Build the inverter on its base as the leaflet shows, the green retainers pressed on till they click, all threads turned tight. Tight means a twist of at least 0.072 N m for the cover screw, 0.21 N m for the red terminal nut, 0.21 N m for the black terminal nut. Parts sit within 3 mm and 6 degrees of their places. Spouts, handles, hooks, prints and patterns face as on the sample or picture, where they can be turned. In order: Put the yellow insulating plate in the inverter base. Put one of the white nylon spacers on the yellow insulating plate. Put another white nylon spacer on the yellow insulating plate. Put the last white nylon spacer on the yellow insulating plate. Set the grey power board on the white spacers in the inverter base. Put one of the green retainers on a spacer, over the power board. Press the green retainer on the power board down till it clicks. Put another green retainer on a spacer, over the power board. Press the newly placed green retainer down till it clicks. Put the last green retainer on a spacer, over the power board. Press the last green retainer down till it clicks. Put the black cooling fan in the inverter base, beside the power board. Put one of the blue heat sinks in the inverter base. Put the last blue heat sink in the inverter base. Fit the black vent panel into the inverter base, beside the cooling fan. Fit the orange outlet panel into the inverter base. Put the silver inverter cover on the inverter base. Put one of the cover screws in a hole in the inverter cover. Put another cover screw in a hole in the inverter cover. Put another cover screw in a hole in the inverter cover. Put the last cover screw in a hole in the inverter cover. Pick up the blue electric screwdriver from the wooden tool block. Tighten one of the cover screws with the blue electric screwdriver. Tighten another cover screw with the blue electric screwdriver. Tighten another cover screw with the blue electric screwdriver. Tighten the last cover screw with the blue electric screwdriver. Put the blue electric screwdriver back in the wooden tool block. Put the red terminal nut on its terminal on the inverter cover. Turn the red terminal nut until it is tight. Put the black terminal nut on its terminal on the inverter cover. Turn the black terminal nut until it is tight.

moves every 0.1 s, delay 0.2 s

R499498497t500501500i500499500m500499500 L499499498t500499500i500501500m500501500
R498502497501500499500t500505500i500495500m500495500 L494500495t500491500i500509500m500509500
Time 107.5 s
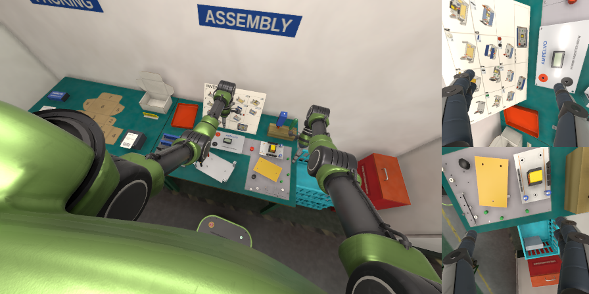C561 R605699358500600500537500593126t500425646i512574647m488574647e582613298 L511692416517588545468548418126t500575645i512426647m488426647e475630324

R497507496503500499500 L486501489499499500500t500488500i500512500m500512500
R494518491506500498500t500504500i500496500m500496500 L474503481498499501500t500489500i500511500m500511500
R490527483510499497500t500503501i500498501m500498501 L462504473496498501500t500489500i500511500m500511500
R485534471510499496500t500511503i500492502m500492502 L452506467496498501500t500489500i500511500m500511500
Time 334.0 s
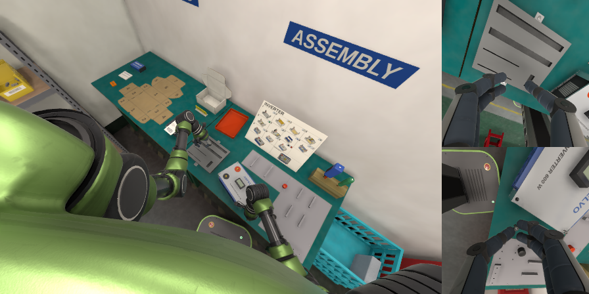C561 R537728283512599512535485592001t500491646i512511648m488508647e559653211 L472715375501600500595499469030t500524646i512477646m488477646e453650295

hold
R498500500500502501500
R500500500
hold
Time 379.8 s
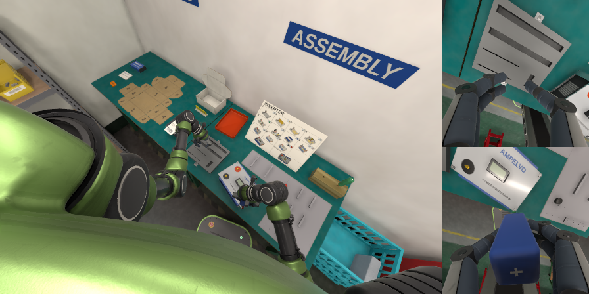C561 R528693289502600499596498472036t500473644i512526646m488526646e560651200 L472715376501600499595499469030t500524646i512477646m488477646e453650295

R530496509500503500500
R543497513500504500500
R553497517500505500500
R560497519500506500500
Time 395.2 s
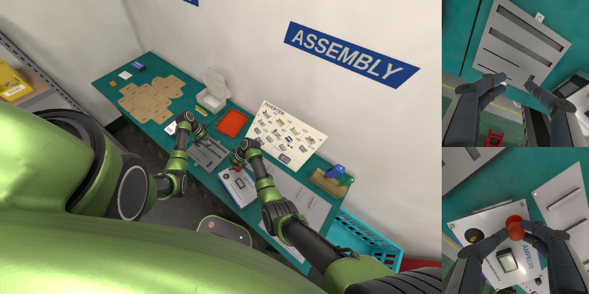C561 R525726343511599504592488537016t500483644i512516646m488516646e549646265 L472715375501600499595499469030t500524646i512477646m488477646e453650295

hold
R501500499499500500500
R501502499498500500500t500520491m500482492
R502504499
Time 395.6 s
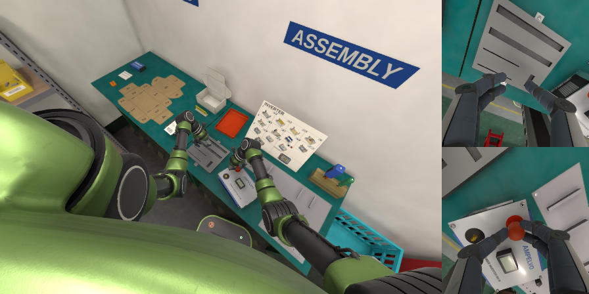C561 R525726343510599504592489537016t500483644i512516646m488516646e549646264 L472715375501600499595499469030t500524646i512477646m488477646e453650295

R502506499498500500500
R502507499
R501507499
R500506499
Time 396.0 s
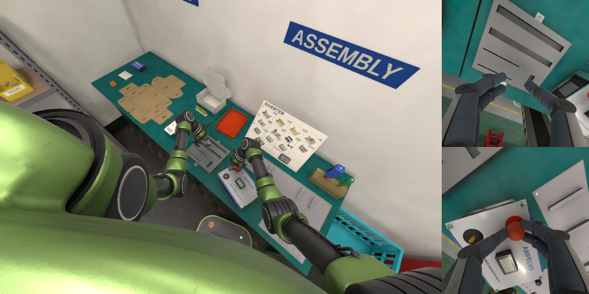C561 R525728343510599502592490538016t500482644i512516646m488516646e549645266 L472715375501600499595499469030t500524646i512477646m488477646e453650295

R500506498
R501506498
R501499499
hold
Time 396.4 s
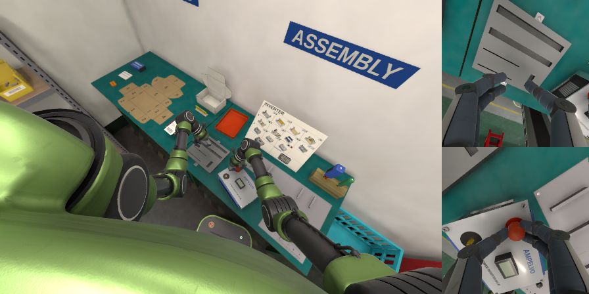C561 R525730343510599502592490538016t500483644i512515646m488516646e549644268 L472715375501600500595499469030t500524646i512477646m488477646e453650295

hold
hold
hold
hold
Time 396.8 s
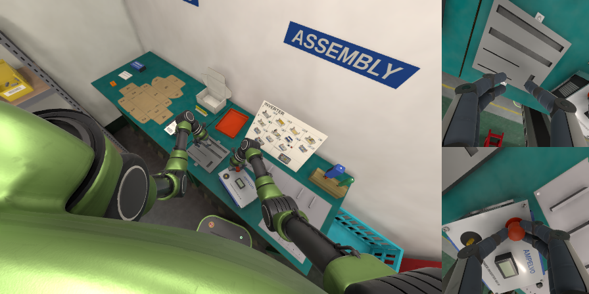C561 R525730343510599502592490538016t500483644i512515646m488516646e549644268 L472715375501600499595499469030t500524646i512477646m488477646e453650295

R501499499500502500500
R501499499500512500500
R501499499500526500500
R501499500500541500500
R501500500500553500500
R501500500500560500500
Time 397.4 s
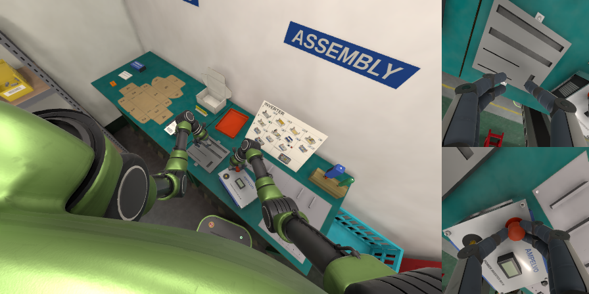C561 R526730343510599500596490527016t500482644i512515646m488516646e549645266 L472715375501600499595499469030t500524646i512477646m488477646e453650295

R502500500501563500500
R502499500501564500500
R502499500501563500500t500515495i500487496m500487495
R502499500501556500500t500505499i500496499m500495499
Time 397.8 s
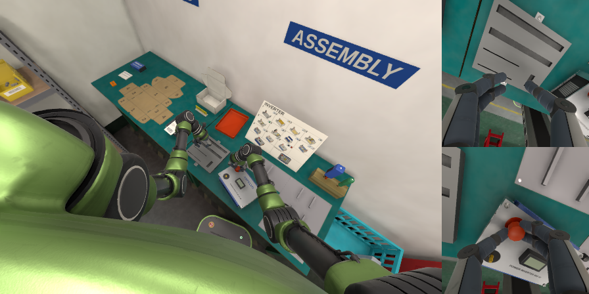C561 R526730343509599493593489465016t500482644i512515646m488516646e550648259 L472715375501600499595499469030t500524646i512477646m488477646e453650295

R501499500501546500500t500499500i500501500m500501500
R501500500501529500500t500498500i500502500m500502500
R501500500501515500500t500497499i500503499m500503499
Rt500497500i500504500m500504500
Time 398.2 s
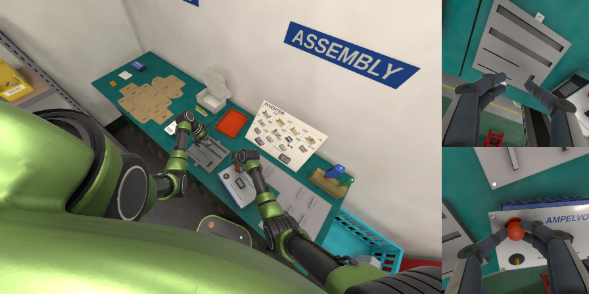C561 R526730344503599489552489415019t500481645i512516646m488517647e550650252 L472715375501600499595499469030t500524646i512477646m488477646e453650295

R500499499t500495500i500507500m500506500
Rt500497501m500506500
Rt500498501m500504500
R500500498500492500500t500499501m500501500
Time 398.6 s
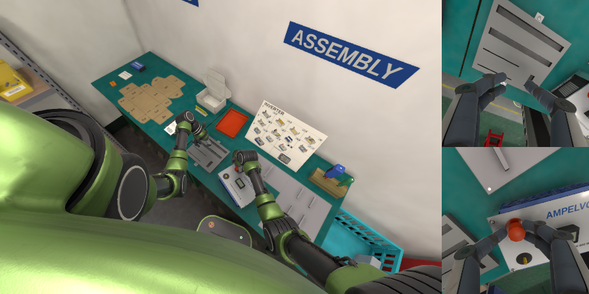C561 R526730344502599490540490409027t500477644i512520646m488521646e549651251 L472715375501600499595499469030t500524646i512477646m488477646e453650295

R500500498500479500500
R500500498500462500500
R500499498500446500500
R499499498500436500500
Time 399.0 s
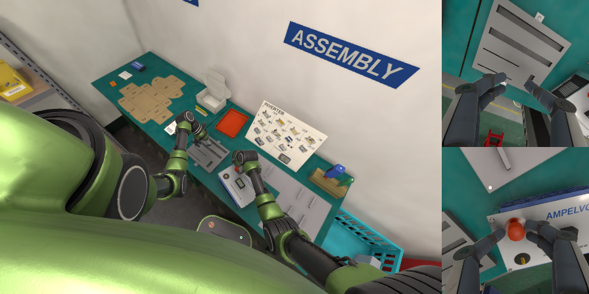C561 R526730344503599490548490413033t500475645i512524646m488525646e550650252 L472715375501600500595499469030t500524646i512477646m488477646e453650295

R499498499501430501500
R499499498501428501500
R500499498501427501500
R500499498500427501500
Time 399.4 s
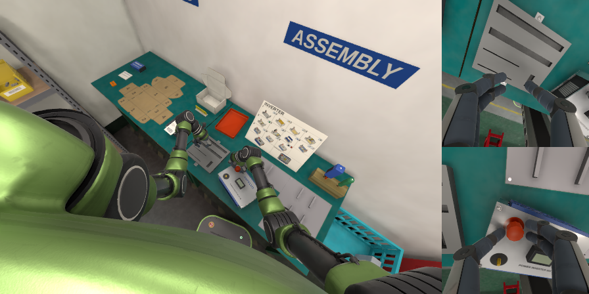C561 R526730343510599494591489461033t500475645i512524646m488524646e550649257 L472715375501600499595499469030t500524646i512477646m488477646e453650295

R500499498500428500500
R500498498500428500500
R501498497500428500500
R501498497499428500500
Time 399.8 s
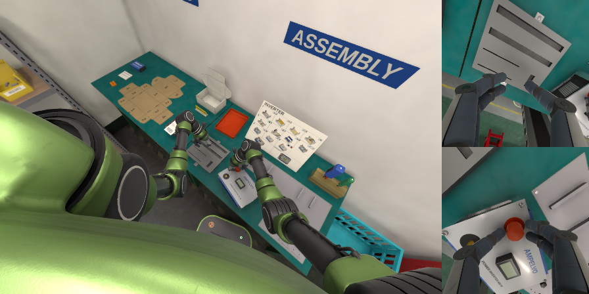C561 R526730343511599503590489542033t500475645i512524646m488524646e548644267 L472715375501600500595499469030t500524646i512477646m488477646e453650295

R502499497499428500500
R501499498499428500500
R502499499499428500500
R501499499499428500500
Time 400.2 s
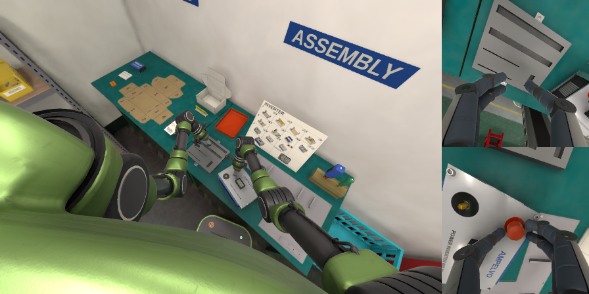C561 R526730343505599510530489595033t500475645i512524646m488524646e545640275 L472715375501600499595499469030t500524646i512477646m488477646e453650295

R502499499500427500500
R502499498500427500500
R502499499500427500500
R501499499500428499500
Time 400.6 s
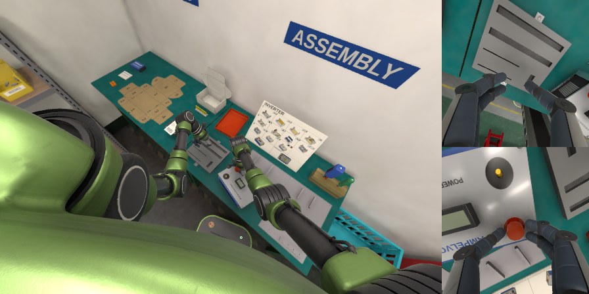C561 R526730343495599510450489586033t500475645i512524646m488524646e541639275 L472715375501600499595499469030t500524646i512477646m488477646e453650294

R501499500500428499500
R501499499500428499500
R501499500500428499500
R501499500500428499500
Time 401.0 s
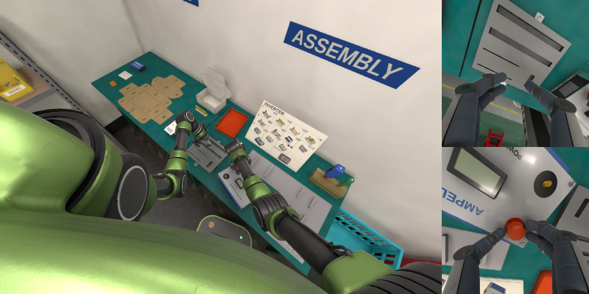C561 R526730343489599503403488521033t500475645i512524646m488524646e541643268 L472715375501600499595499469030t500524646i512477646m488477646e453650295

R500499500500428500500
R500499499500428500500t500505500i500493500m500492500
R500499499501428500500i500490500m500490500
R500499500502433500500t500505500i500496500m500496500
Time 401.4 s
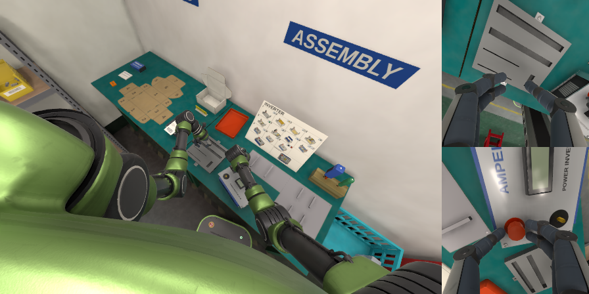C561 R526730344490599493419488442033t500475645i512524646m488524646e544648259 L472715375501600499595499469030t500524646i512477646m488477646e453650295

R500499500502441500500i500496500m500495500
R501499500502465500500t500505498i500498499m500498499
R501499500501496500500t500513495i500491497m500490497
R502499499500527500500t500521491i500485494m500484493
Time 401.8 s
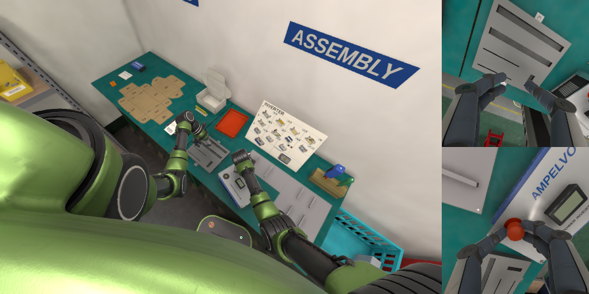C561 R526730343498599488483488402022t500479646i512518646m488518646e547650252 L472715375501600499595499469030t500524646i512477646m488477646e453650295

R502499498500550500500t500521490i500484493m500482492
R502499498500564500500t500516494i500489496m500486495
R502499498500570499500t500515494
R502498498500573499500t500517493i500488496m500485495
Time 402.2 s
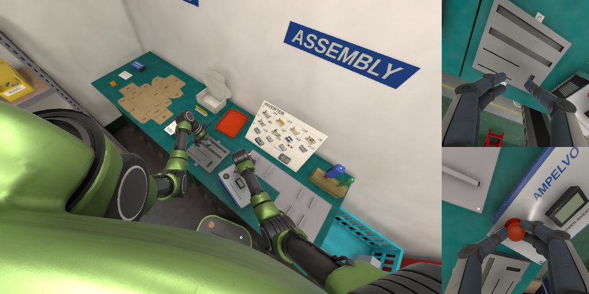C561 R526730343496599489471488405017t500482644i512515645m488516646e547650253 L472715375501600499595499469030t500524646i512477646m488477646e453650295

R502499498500573499500t500519491i500486494m500483493
R501499497500573499500t500517493i500487495m500485494
R501499497500572499500t500519492i500486494m500483493
R501498497499572499500t500520491i500485494m500482492
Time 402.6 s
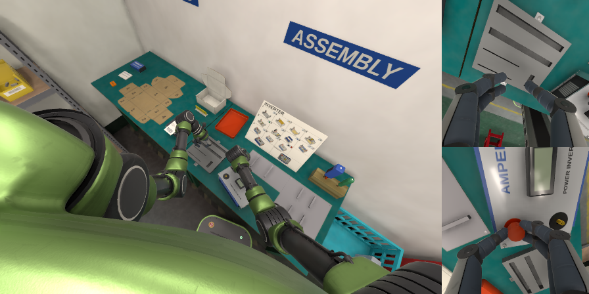C561 R526731343489599495411488456017t500482644i512515646m488516646e543647260 L472715375501600499595499469030t500524646i512477646m488477646e453650295

R500499497499572500500
R500499498499573500500
R500498498499573500500t500515495i500489496m500487495
R500498498499573500500t500516494m500486495
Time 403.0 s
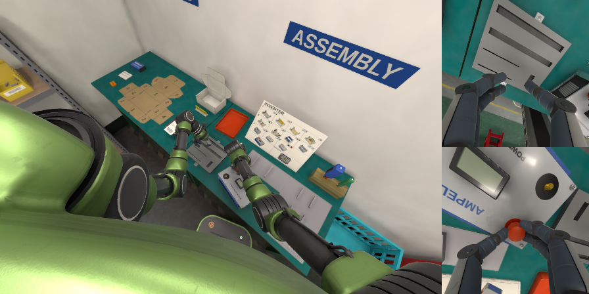C561 R526731343489599505408488537016t500482644i512515645m488516646e541642269 L472715375501600499595499469030t500524646i512477646m488477646e453650295

R499499498499572500500t500518493i500487495m500484494
R499499499500572500500t500521491i500485494m500482493
R499499499500572500500t500518493i500487495m500484494
R499499499500573501500t500515494i500490496m500487495
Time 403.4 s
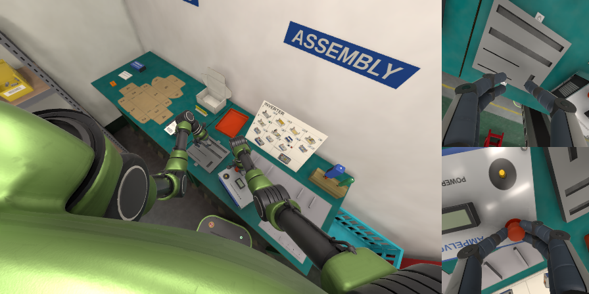C561 R526731343496599511465489593017t500482644i512515646m488516646e542638276 L472715375501600499595499469030t500524646i512477646m488477646e453650295

R499499499500573501500t500517493i500488495m500485494
R500499500500573501500t500520492i500486495m500483493
R500499500500572501500t500517493i500488495m500485494
R500499500500572501500t500515494i500490496m500487495
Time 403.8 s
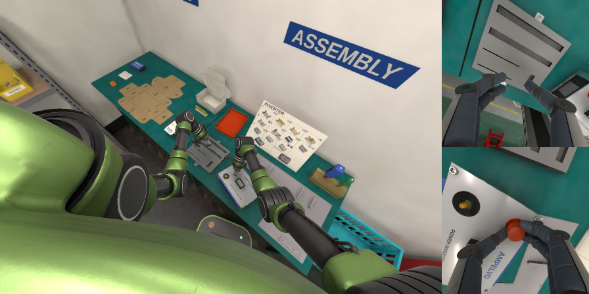C561 R526731343506599510545488588017t500482644i512515646m488516646e546640274 L472715375501600500595499469030t500524646i512477646m488477646e453650295

R500499500500572501500t500517493i500488495m500485494
R500499500501572500500t500520492i500486495m500483493
R501499500501572500500t500517493i500488495m500485494
R501499500501572500500t500515494i500490496m500486494
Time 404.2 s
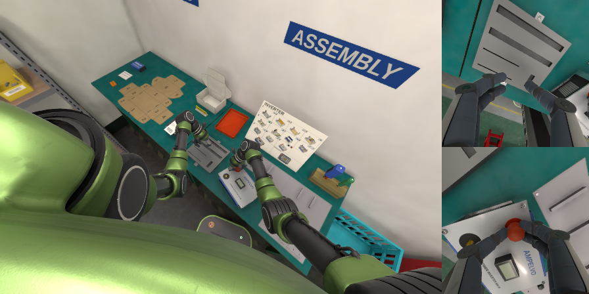C561 R526731343511599502596488526017t500482644i512515646m488516646e549645265 L472715375501600499595499469030t500524646i512477646m488477646e453650295

R502499500501573501500t500517493i500488495m500485494
R501499500501568501500t500509497i500494498m500492497
R501499500501558500500t500501500i500500501m500500501
R501499500501542500500t500499500i500502500m500501500
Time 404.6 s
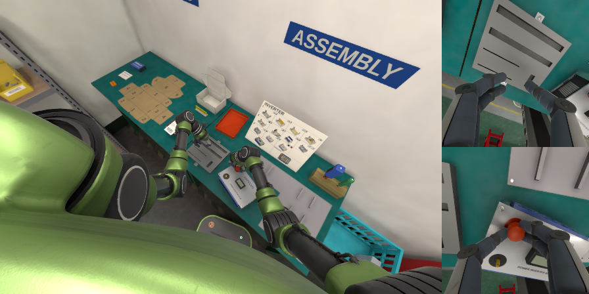C561 R526731343510599493584488446017t500481644i512515646m488516646e550649256 L472715375501600499595499469030t500524646i512477646m488477646e453650295

R501499500501524500500t500498500i500503500m500502500
R500499499501511500500t500496499i500504499m500503499
Rt500495500i500507500m500505499
Rm500506499
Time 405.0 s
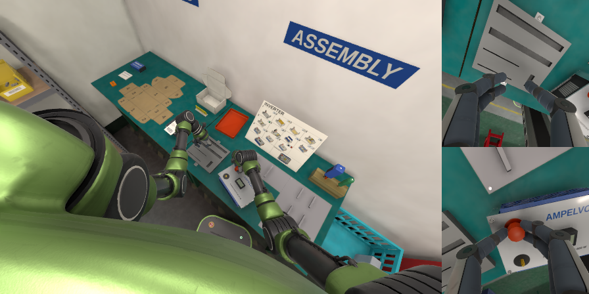C561 R526731344505599490543489410021t500480645i512517646m488519647e549650252 L472715375501600500595499469030t500524646i512477646m488477646e453650295

Rt500498501m500504500
R501500498500497500500
R501500498500486500500
R500500498500471500500
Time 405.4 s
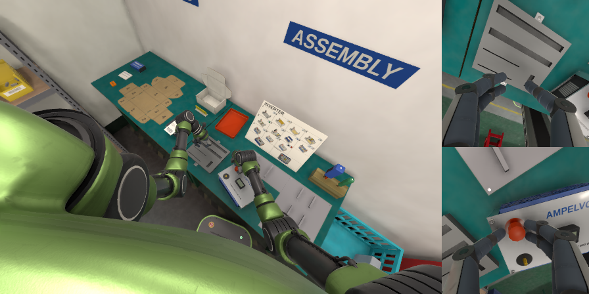C561 R526730344505599490540489409031t500475645i512523646m488524646e549650252 L472715375501600499595499469030t500524646i512477646m488477646e453650295

R500499498500454500500i500501500
R499499498500440500500
R499499499500432500500
R499499499500428501500
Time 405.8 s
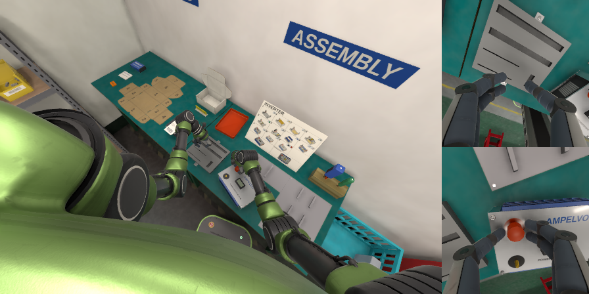C561 R526731343508599491563488423032t500475645i512524646m488524646e549650253 L472715375501600500595499469030t500524646i512477646m488477646e453650295

R499499499500428501500
R500499498500428501500t500499500
R500499498500428501500
R500499497500427501500
